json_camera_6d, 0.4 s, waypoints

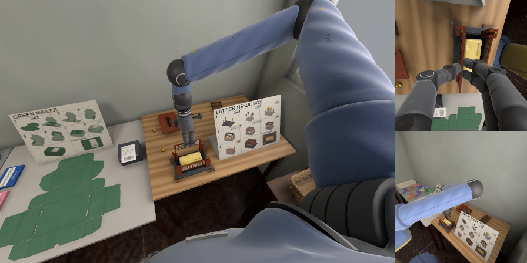R -53 51 761, 3 72 69, 32 65 -69, 0, tips 0 -10 176, 15 11 178, -15 11 178. Base. Head -19 48. Camera 1588, 0 -67 -75
{"arm": {"position": [-0.053, 0.051, 0.761], "rotation": [0.946, -0.241, 0.214, 0.322, 0.652, -0.687], "gripper": 0.000, "thumb": [0.000, -0.010, 0.176], "index": [0.015, 0.011, 0.178], "middle": [-0.015, 0.011, 0.178]}, "base": [0.000, 0.000, 0.000], "head": [-0.337, 0.836]}

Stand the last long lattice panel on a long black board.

{"arm": {"position": [-0.052, 0.061, 0.774], "rotation": [0.943, -0.267, 0.198, 0.326, 0.630, -0.705], "gripper": 0.000, "thumb": [0.000, 0.008, 0.167], "index": [0.015, -0.002, 0.172], "middle": [-0.015, -0.003, 0.172]}, "base": [0.000, 0.000, 0.000], "head": [-0.337, 0.836]}
